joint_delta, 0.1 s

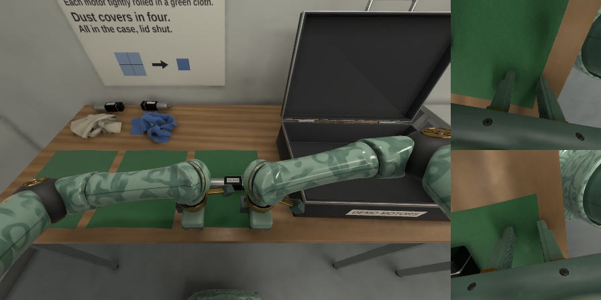R joints 85 28 -105 123 96 -95 38, 341 -81 19, 0 0 -100, -100 1 0, 33. L joints 62 28 -81 121 99 -121 40, 343 75 14, -1 0 -100, -100 0 1, 31. Torso joints 290. Base. Head 0 49. Camera 164 0 522, 66 0 -75, 0 -100 0

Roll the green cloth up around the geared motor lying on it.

R498500500497498501497500 L496500500496495502495500
